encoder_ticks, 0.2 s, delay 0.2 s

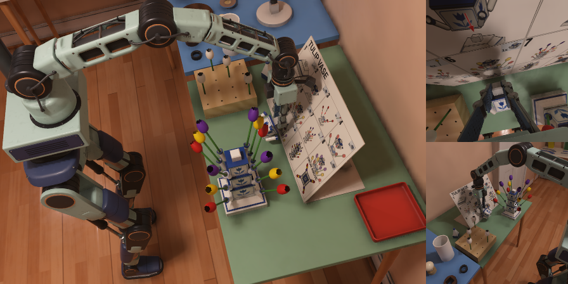R joints 4 71 -2 53 1 59 -9, 671 -65 44, -6 -1 -100, 6 -100 1, 25. Torso joints 411. Base. Camera 437 -905 1212, 1 57 -82, 97 -20 -13
2096,2859,2020,2653,2065,2719,1944,25,411,0,0,2048

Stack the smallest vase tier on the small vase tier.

2010,2687,1946,2847,2047,2627,2106,16,411,0,0,2048
